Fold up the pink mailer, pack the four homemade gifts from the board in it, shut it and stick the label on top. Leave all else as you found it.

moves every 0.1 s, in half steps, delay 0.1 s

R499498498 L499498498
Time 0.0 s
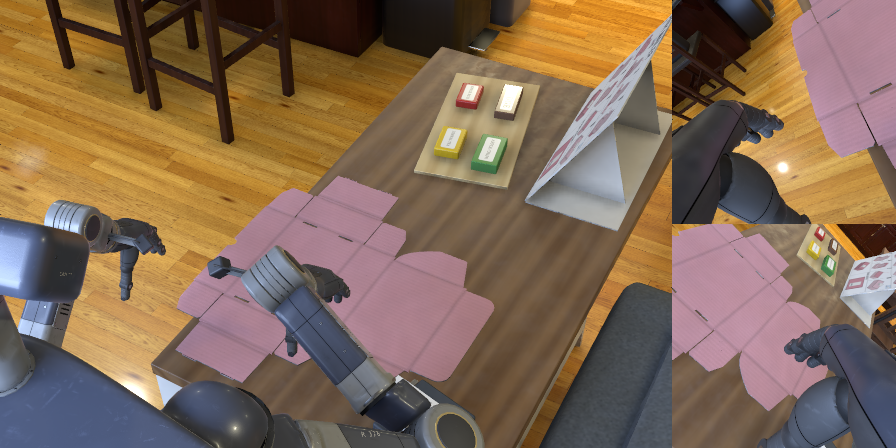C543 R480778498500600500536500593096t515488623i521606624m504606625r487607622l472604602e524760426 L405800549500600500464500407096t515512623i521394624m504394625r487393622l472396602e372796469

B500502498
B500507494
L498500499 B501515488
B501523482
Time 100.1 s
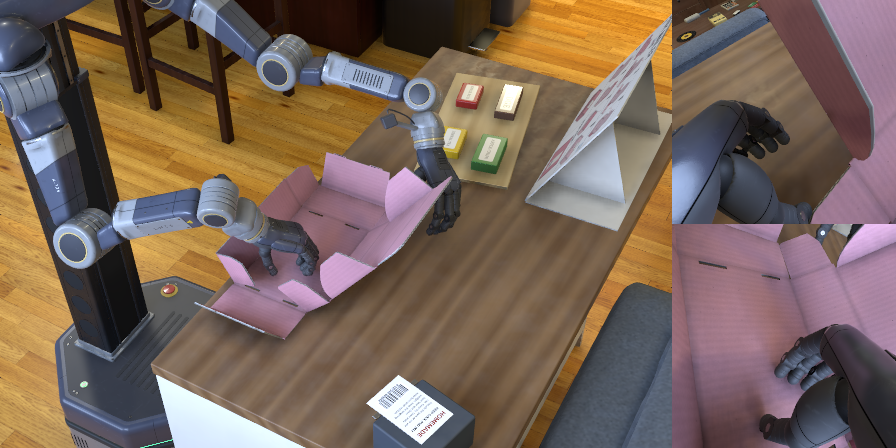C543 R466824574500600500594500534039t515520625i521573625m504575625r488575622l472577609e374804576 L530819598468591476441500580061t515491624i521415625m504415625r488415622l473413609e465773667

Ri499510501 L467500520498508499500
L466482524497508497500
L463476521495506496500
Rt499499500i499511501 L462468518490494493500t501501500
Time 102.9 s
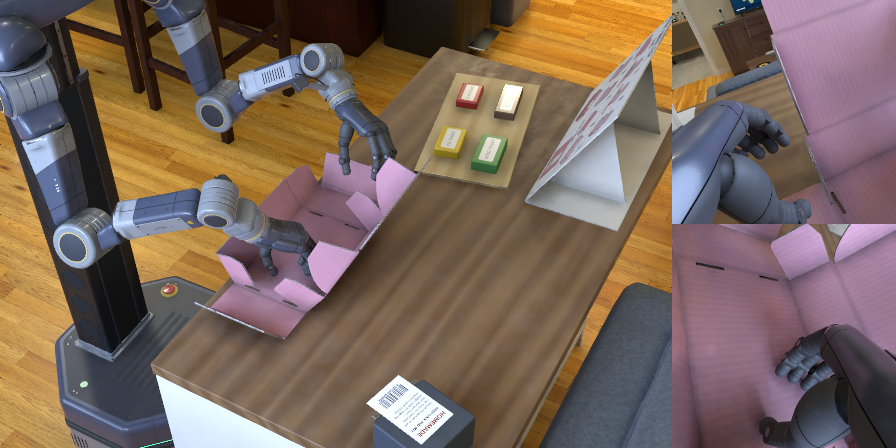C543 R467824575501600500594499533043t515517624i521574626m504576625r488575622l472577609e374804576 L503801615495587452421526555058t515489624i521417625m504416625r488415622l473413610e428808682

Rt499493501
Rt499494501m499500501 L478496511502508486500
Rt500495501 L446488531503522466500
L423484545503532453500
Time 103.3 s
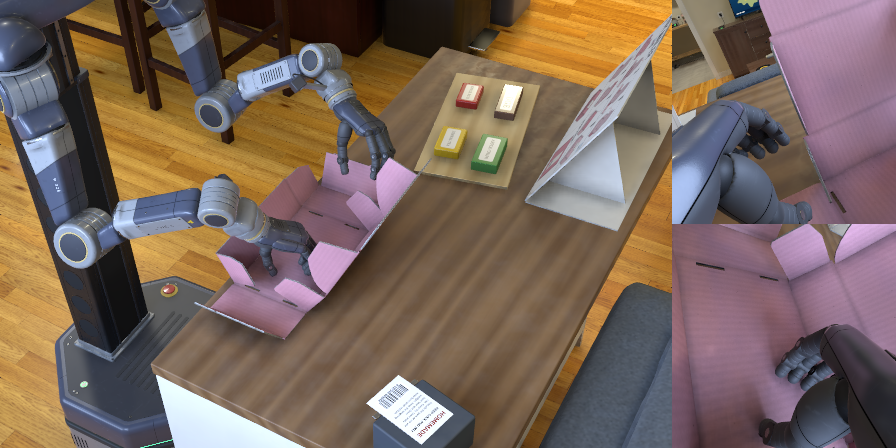C543 R467824575501600500594500534044t515516625i521574626m504576626r488575622l472577609e374804576 L499801617500588452426532559059t515490624i521416625m504416625r488415622l473413610e422810686

Rt500497500m500499500 L420484548502534449500
Ri501501500 L421486546502534449500
Rt500497500 L421488546504534449500
Rt500498501m500498500 L421506544499530452500
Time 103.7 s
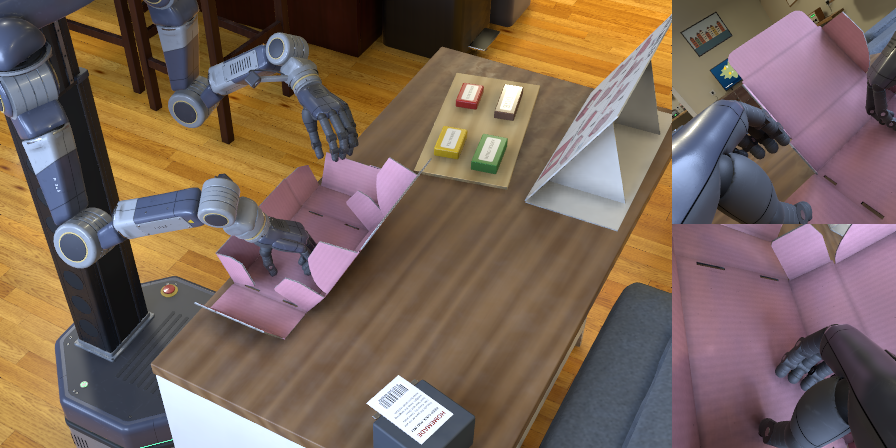C543 R467824575501600499594500534044t515516625i521574626m504576626r488575622l472577609e374804576 L482797628522584451460554574059t515490624i521416625m504416625r488415622l473413610e403813697

Rt500499501 L420534540490526456500
Rm500497500 L437552526487518465500
Rt500499500 L465560505489510478500
Rt500499500m500497500 L492564483495504488500
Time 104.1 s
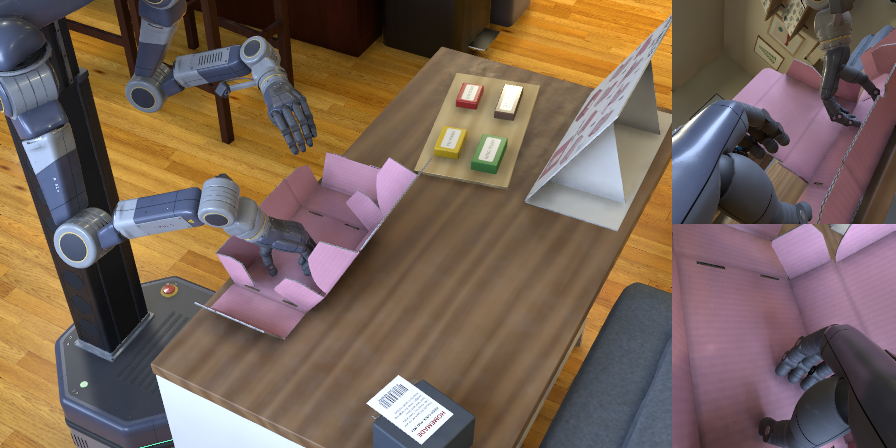C543 R467824574500600499594500533043t515517625i521575626m504576626r488575622l472577609e375804576 L468802634537573442489565575059t515490624i521416625m504416625r488415622l473413610e382809706

L506562471
Rt500499500i501499500 L522538473500502500500
Ri501498500 L537502479
Rt499500500 L543484481501510502500
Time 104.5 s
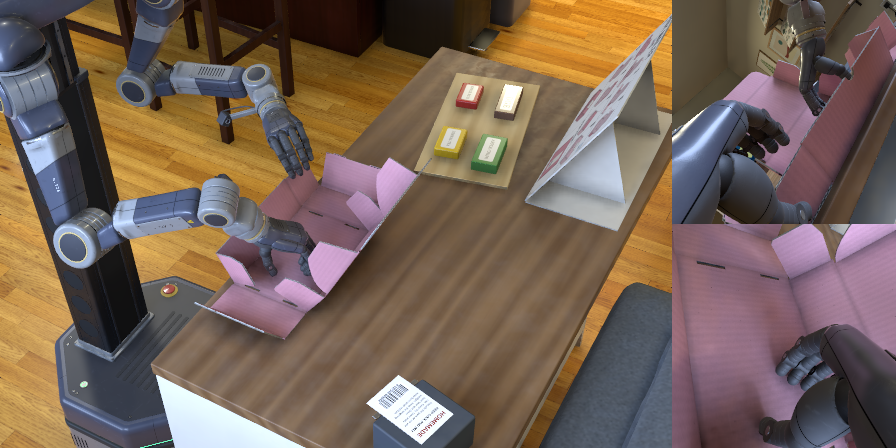C543 R467824574500600499594500533042t515517625i521576625m504574625r488575622l472577609e374804576 L470813629539569439495567574059t515490624i521416625m504416625r488415622l473413610e384809706

Rt500501500 L544482475504524507500
L540482461506536510500
L532482447506544510500
Rt500502500i500497500 L513482437507548510500
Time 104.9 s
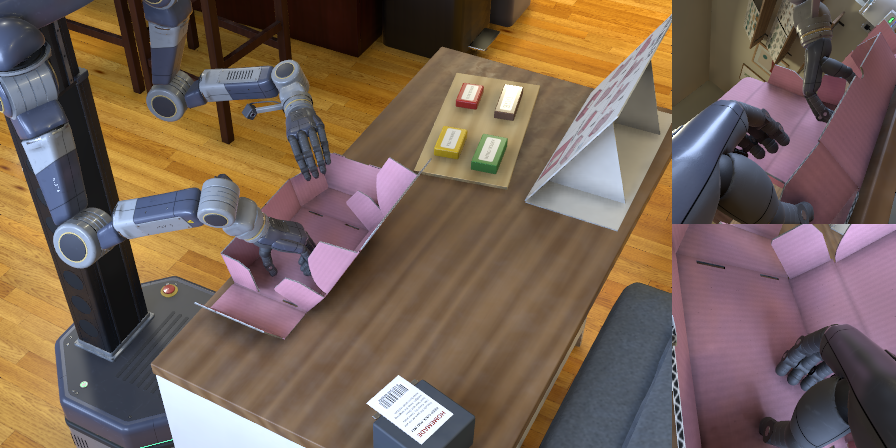C543 R467824574500600499594500533042t515517624i521575625m504574625r488575622l472577609e374804576 L479810622522573435507565575061t516492624i521416625m504416625r488415622l473413610e408813695

L492484433509550511500
L472490438509546511500t499498500
Rt500504501 L457500446508540508500t499497500
Rt500504500 L446510456509530507500t499497500
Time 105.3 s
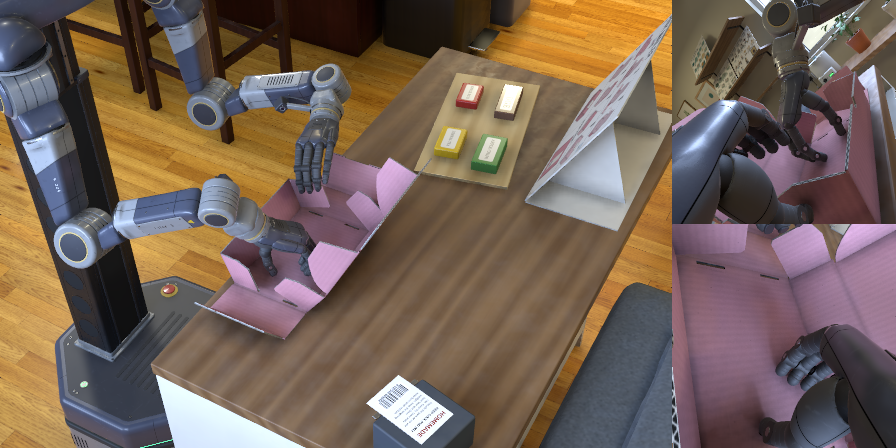C543 R467825574500600499594500533042t515517624i521575625m504574625r488575622l472577609e374804576 L476807610495577436527562574061t515492624i521416625m504416625r488415622l473413610e423810687

Rt500505500i500497501m501500500 L443518467508516508500
L456518479507506506500t500497500
Ri500496501 L480510490503502503500
Rt500505500i500496500m500501500 L517494507498498499500t501498500
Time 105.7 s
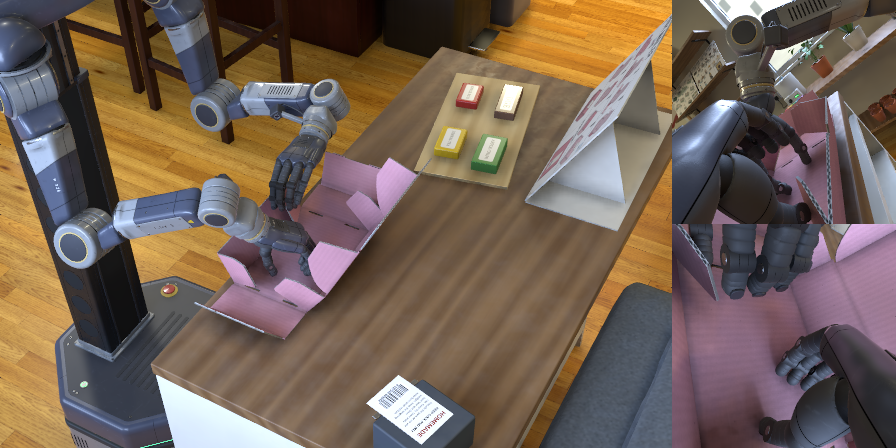C543 R467824574500600499594500533042t515518625i521575626m505574625r488575622l472577609e374804576 L465810603482580443535560572059t514490624i521416625m504416625r488415622l473413610e424809685

L552480523491492493500
L571474530492494492500t502500500
Rt500505499i500495499m499500500 L574472531500498492500t501501500
L570464540515504492500t501502500
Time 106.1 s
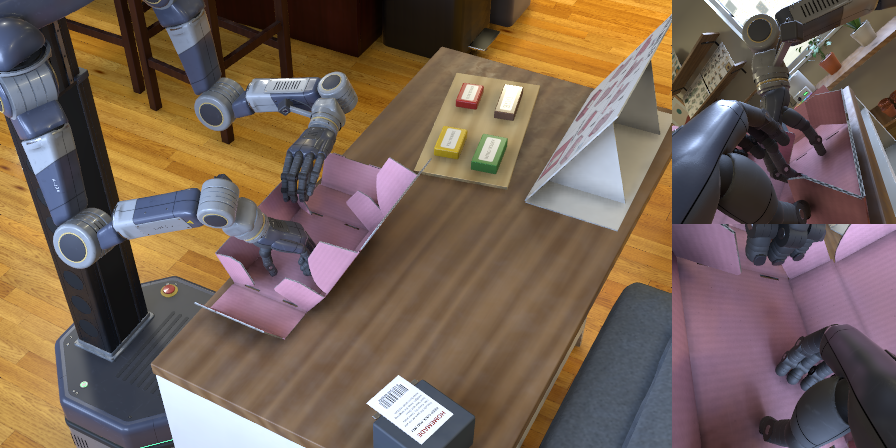C543 R467824574500600500594500533042t515518625i521576626m505575625r488575622l472577609e374804576 L473807607486578439535561571058t515489624i521416625m504416625r488415622l473413610e428808684

Rt500506499i500494500 L559456558531510492500
Ri500494500 L555466571541510493500t500501500
L553488579544508492500e576456519
Rt500507499 L552510581544506492500e567460544
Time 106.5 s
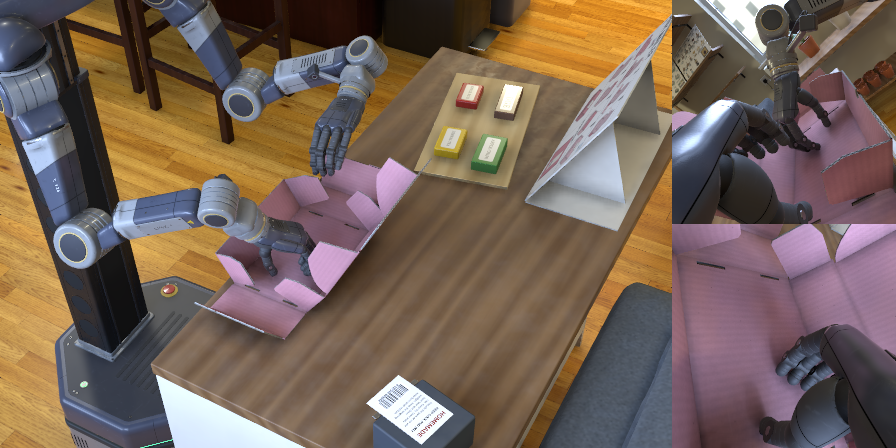C543 R467824574500600500594500533042t515518624i521575625m504574625r488575622l472577609e374804576 L489799623489591461543540581059t515490624i521416625m504416625r488415622l473413610e449798684

Ri500494500 L552524583544504492500e558462560
L537522562533504493500e538472548
Rt500507500i500494500 L515510527e517488521
Ri500494500
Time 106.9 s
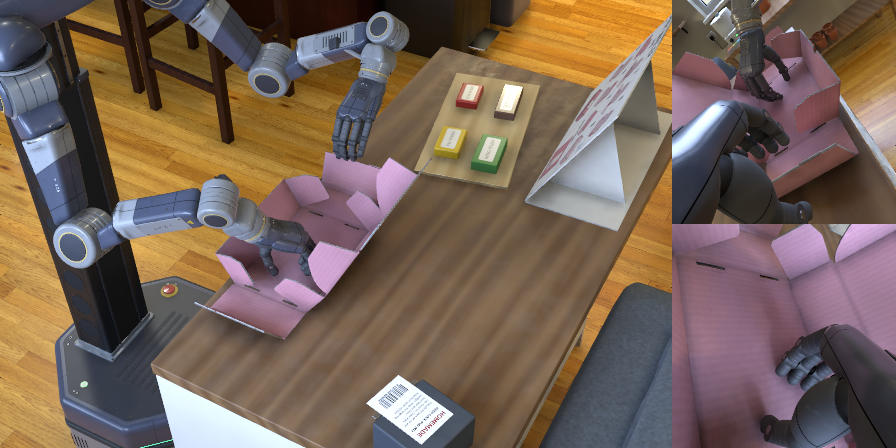C543 R467825575501600500594499533039t515520624i521574625m504574625r488575622l472577609e374804576 L498803639493599487547515587059t515490624i521416625m504416625r488415622l473413610e457792694

hold
Rt500504500
hold
hold
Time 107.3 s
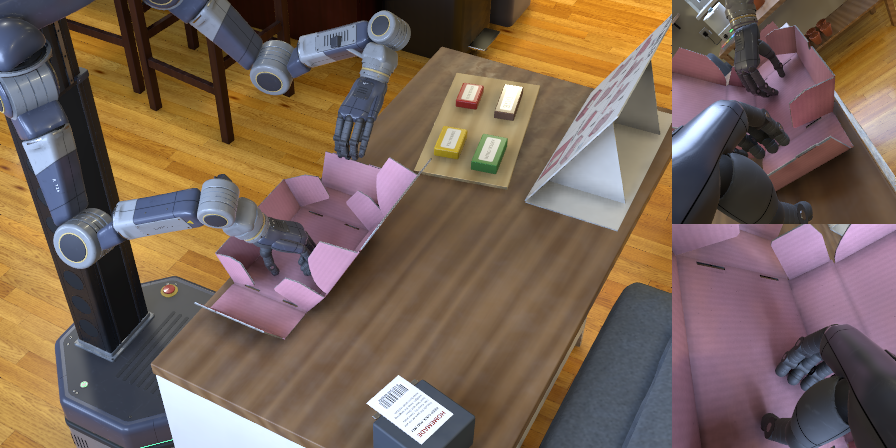C543 R467824574501600500594500533039t515521624i521575626m504574625r488575622l472577609e374804576 L498803639493599487547515587059t515490624i521416625m504416625r488415622l473413610e457792694

Rt501503500i500493499 L499502496
hold
hold
Rt501502500 L499500498t500499500i500501500r500501500
L496502493t500495500i500505500m500505500r500505500l500504500
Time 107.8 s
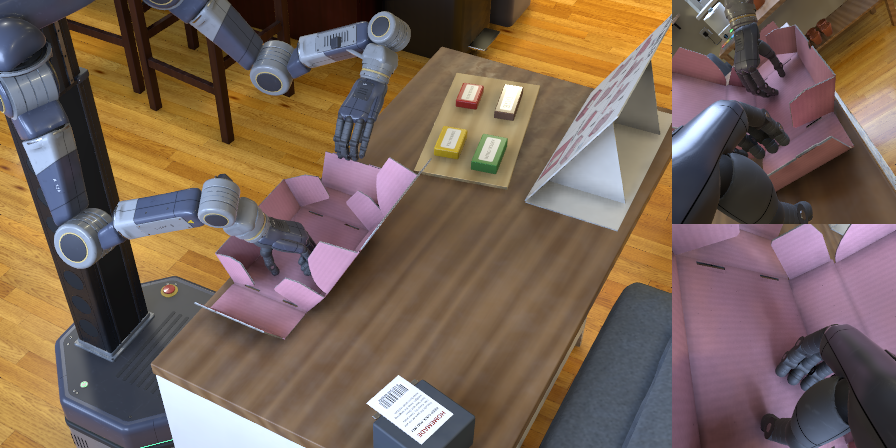C543 R467824575500600499594500533039t515521624i521575625m504574625r488575622l472577609e374804576 L498804639493599487547515587059t515490624i521416625m504416625r488415622l473413610e457792694

Ri501493499 L493506488502498501500e498502506
L491508487t500495500i500505500m500505500r500505500e497502510
Rt501502500 L491508487t500496500i500505500m500505500r500505500l500503500e495502509
Rt501501500i500493499 L491510487t500496500i500505500m500504500r500505500l500503500
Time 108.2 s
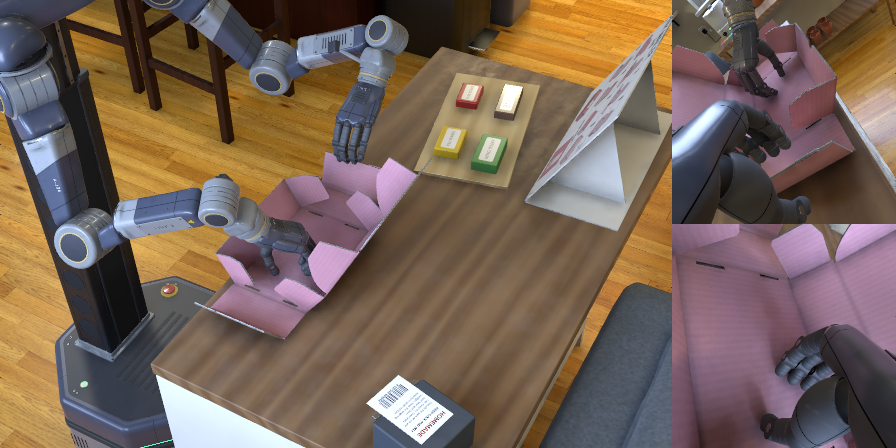C543 R467824574500600499594500533039t515521624i522574625m504574625r488575622l472577609e374804576 L497805636493599488546514587047t515485624i521423625m504422625r488422622l473418610e457793695

L491514489501498498500t500496500i500505500m500504500r500505500l500503500
L493518488t500496500i500505500m500504500r500505500l499503500
Rt501501500 L493522488500500500500t500496500i500505500m500504500r500505500l499503500
L493528490t499496500i500505500m500504500r500505500l500503500
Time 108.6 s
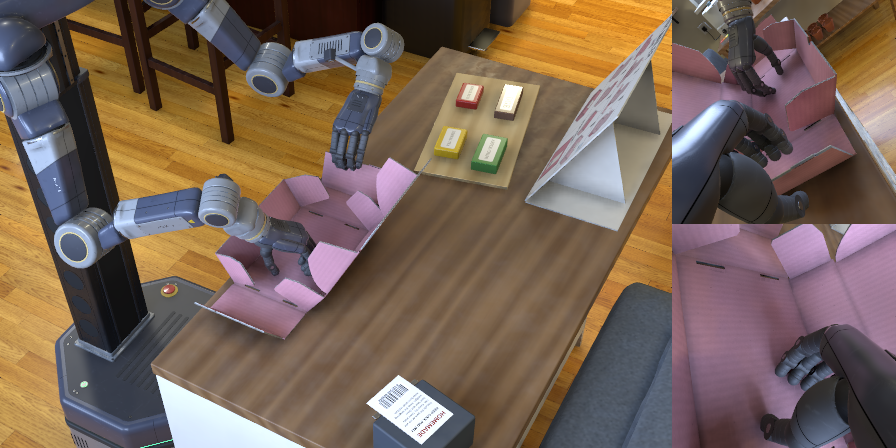C543 R467825574500600499594500533039t515520624i522574625m504574625r488575622l472577609e374804576 L495808634494599488546513588038t516481624i521428625m504427625r488427622l473421610e455794695

Rt501500500m501501501 L494530490t499496500i500505500m500504500r500505500l500504500
Ri499494500 L494528490t500496500i500505500m500504500r500505500l500504500
Ri499495500 L494528492t500496500i500505500m500504500r500505500l500504500
L496522493t500496500i500505500m500504500r500505500l500504500
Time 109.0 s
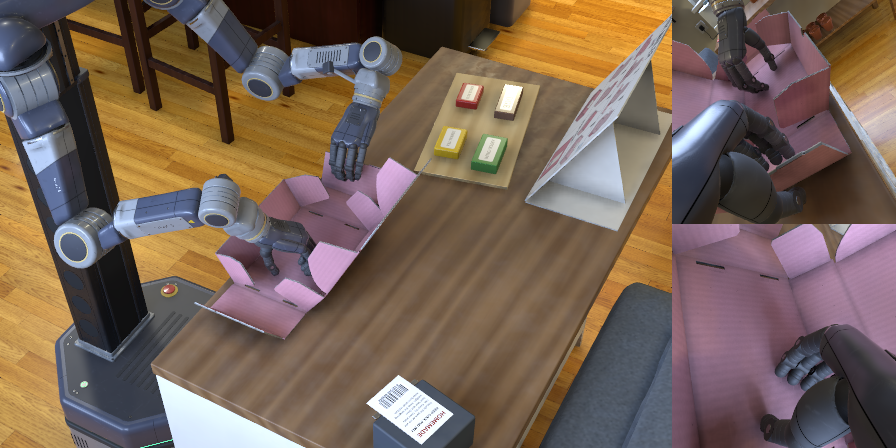C543 R467825575500600499594500533039t515520624i521573625m504574625r488575622l472577609e374804576 L494815632494599488546514588028t515476624i521434625m504432625r488434622l472426610e453796694

L497516495t500496500i500505500m500504500r500505500l500504500
L499510496t500495500i500505500m500504500r500505500l500505500
L499506498t500495500i500505500m500504500r500505500l500505500
L499504498t500495500i500505500m500504500r500505500l500505500
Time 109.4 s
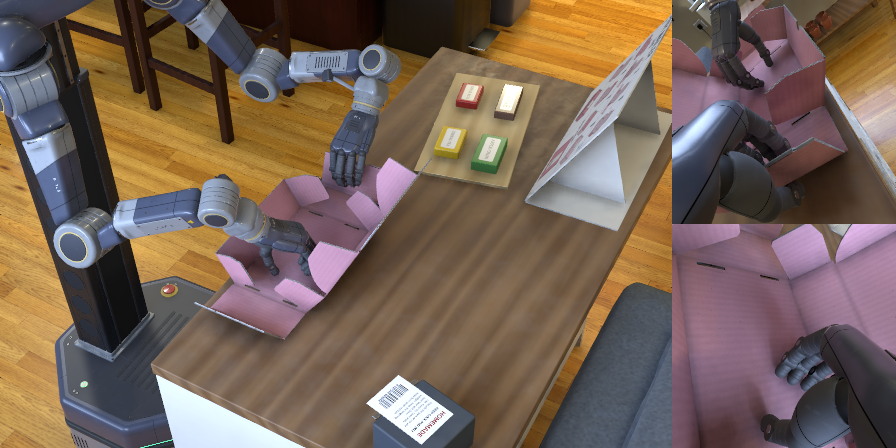C543 R467825575501600499594500534039t515520624i521574625m504574625r488575622l472577609e374804576 L494818632494599488546514588017t515471624i521441626m504437625r488440622l472431610e451797694

Rt501499501 Lt500495500i500506500m500504500r500505500l500506500
Ri500496500 Lt500495500i500506500m500504500r500505500l500506500
L499496498t500495500i500505500m500504500r500505500l500506500
Rm500502500 L497486495502500499500t500495500m500504500r500504500l500506500
